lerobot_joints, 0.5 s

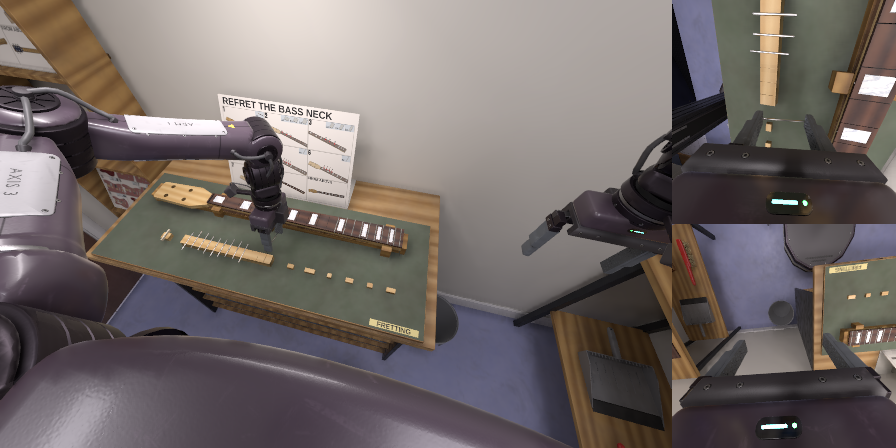R joints -22 134 25 119 -65 33 145, 420 -292 305, 0 0 -100, 0 100 0, 110. L joints 95 49 -119 94 -73 10 45, 439 283 85, -20 0 -98, 98 2 -20, 59. Torso joints 836. Base. Head 16 54. Camera 126 20 677, 56 16 -82, 27 -96 0
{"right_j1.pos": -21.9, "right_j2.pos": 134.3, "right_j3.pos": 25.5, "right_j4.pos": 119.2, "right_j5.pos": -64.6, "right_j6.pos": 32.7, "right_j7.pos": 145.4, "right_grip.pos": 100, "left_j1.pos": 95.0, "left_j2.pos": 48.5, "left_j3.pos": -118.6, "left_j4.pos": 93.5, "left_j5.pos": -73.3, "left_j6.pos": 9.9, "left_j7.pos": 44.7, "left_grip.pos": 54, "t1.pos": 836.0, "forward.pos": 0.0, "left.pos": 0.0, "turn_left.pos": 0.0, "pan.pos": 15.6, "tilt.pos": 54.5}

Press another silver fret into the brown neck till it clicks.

{"right_j1.pos": -22.2, "right_j2.pos": 134.1, "right_j3.pos": 25.3, "right_j4.pos": 119.5, "right_j5.pos": -64.2, "right_j6.pos": 32.1, "right_j7.pos": 145.6, "right_grip.pos": 100, "left_j1.pos": 91.4, "left_j2.pos": 33.5, "left_j3.pos": -113.4, "left_j4.pos": 83.3, "left_j5.pos": -69.5, "left_j6.pos": 5.8, "left_j7.pos": 51.3, "left_grip.pos": 45, "t1.pos": 839.6, "forward.pos": 0.0, "left.pos": 0.0, "turn_left.pos": 0.0, "pan.pos": 15.6, "tilt.pos": 54.4}
